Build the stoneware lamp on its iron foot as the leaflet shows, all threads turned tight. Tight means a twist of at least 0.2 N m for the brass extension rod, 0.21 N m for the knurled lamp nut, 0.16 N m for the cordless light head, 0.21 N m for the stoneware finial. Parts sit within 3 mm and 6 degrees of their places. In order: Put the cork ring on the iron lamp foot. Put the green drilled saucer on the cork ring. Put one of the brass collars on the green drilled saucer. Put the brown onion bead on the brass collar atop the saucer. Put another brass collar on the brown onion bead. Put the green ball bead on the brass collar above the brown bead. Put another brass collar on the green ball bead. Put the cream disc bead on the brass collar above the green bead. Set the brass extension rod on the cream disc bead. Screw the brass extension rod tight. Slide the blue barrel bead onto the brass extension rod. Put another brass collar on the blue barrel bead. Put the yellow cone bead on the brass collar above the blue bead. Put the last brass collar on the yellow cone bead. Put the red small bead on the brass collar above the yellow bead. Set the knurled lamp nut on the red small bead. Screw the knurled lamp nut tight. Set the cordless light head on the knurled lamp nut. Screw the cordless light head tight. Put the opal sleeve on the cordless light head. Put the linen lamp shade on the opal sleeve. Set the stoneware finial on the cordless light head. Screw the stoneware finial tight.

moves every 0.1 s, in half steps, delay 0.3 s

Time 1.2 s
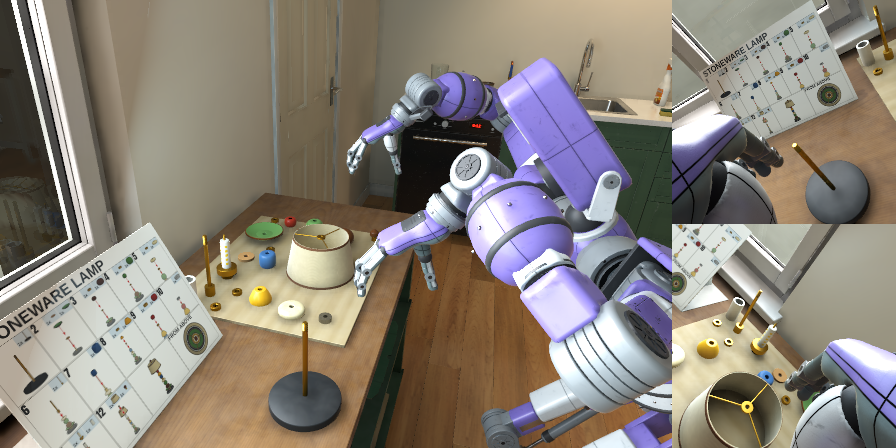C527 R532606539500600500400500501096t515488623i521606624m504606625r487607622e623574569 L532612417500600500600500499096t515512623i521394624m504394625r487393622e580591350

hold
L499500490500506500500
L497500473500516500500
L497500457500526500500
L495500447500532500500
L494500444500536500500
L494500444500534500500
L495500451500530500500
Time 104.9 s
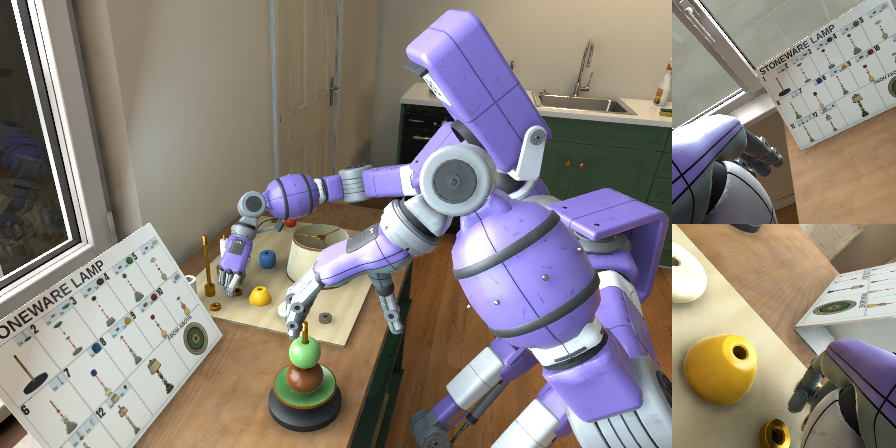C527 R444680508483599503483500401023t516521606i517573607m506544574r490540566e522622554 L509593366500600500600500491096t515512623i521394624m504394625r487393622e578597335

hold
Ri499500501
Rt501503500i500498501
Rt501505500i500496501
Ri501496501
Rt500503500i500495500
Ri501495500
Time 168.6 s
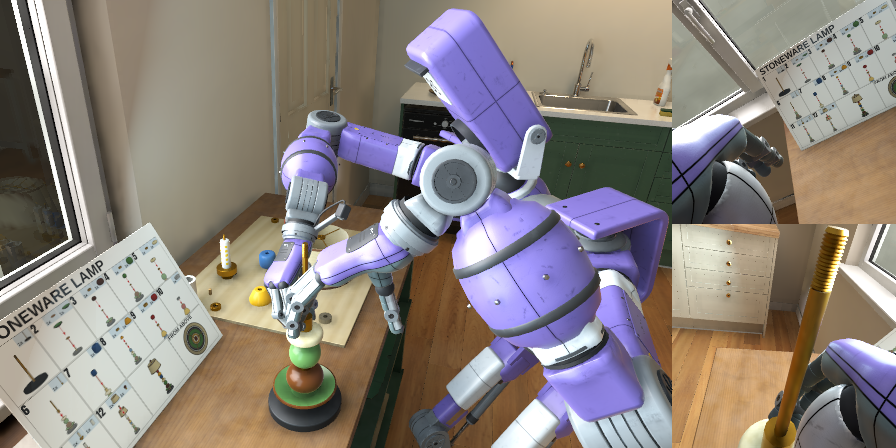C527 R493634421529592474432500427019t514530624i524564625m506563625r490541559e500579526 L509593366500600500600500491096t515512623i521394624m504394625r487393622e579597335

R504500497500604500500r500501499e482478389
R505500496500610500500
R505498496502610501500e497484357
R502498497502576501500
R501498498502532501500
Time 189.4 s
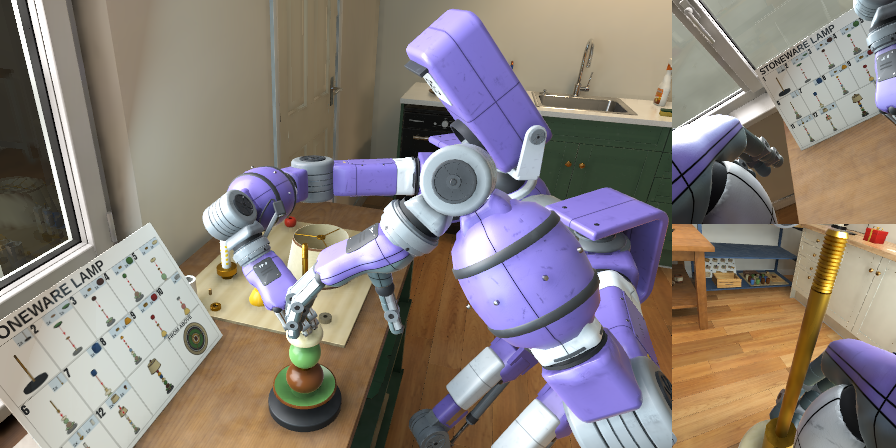C527 R493634420535592517545499411022t515528625i523565625m506564626r490540566e494598498 L509593366500600500600500491096t515512623i521394624m504394625r487393622e578597335

Rt502517496i499493497m499492497r500501498
Rt503526491i498488495m499487495r500500497
Rt502522493i498489497m499489496r500500497
Rt502519494i499490497m500490496r500500497
Rt502521493i498489497m500489496r500500497
Rt502520493r500500497
Rt502519494i498490497m500490496r500501497
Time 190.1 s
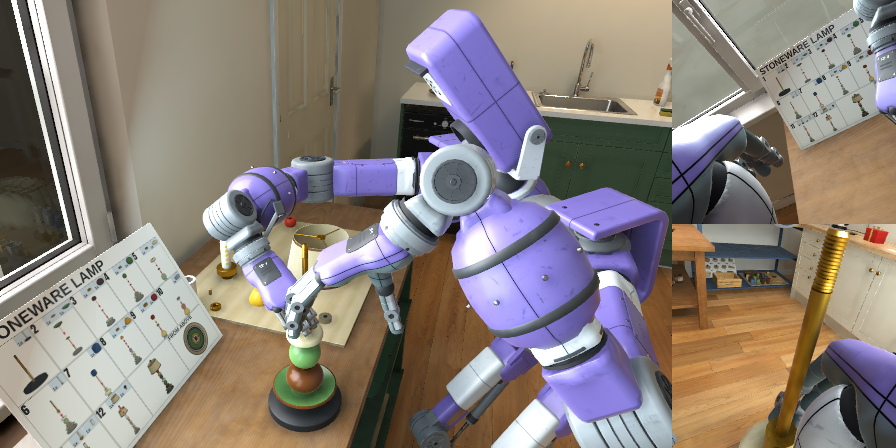C527 R493634420535592517545499411018t515530624i524563625m506563625r490540563e494598498 L509593366500600500600500491096t515512623i521394624m504394625r487393622e578597335

R500500500502516501500r500501497
R499500502502550501500r500501497e502490565
R498500503500574500500r500501498
R500500504498580499500t503521493
R501498503498566499500t503520494i499491497r500501499
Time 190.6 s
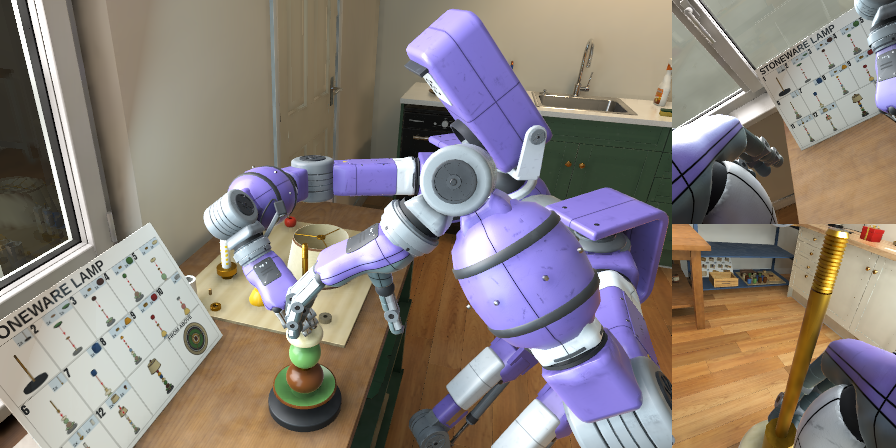C527 R493634420536592516541500409018t514530624i524563625m506563625r490541558e494597500 L509593366500600500600500491096t515512623i521394624m504394625r487393622e578597335

R500498500498534499500t503522492i498490496m499489495r500501499e507486536
Rt503521493m499490496
Ri498491497
Rt504525492i499490497m500490496
Rt505527490i499489496m500488495
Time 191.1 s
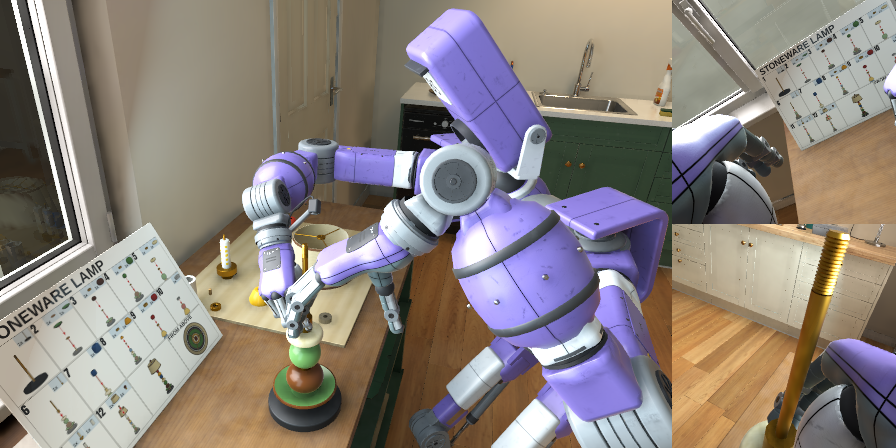C527 R493634420538592493484500401018t514529624i524562625m506563625r490543556e496594519 L509593366500600500600500491096t515512623i521394624m504394625r487393622e578597335

Rt505528489i498488495
R500500500500516500500i498488496m499487494
R499500502502548501500
R501500503500556500500
R500498500498534499500t504526490i498489496m500488495e508474518
Rt504520494i498492497m500491496
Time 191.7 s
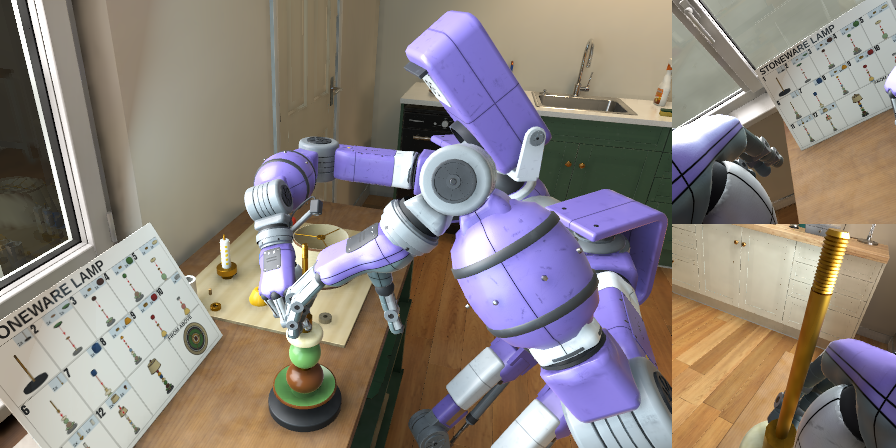C527 R493634420538592491479499402018t514529624i524562625m506562625r490543556e496593520 L509593366500600500600500491096t515512623i521394624m504394625r487393622e578597335

R499500497500502500500t505522493i498491497m500489496
Rt505526491i498490497m500488495
Rt505529489i498489496m499487494
hold
R501500498500508500500
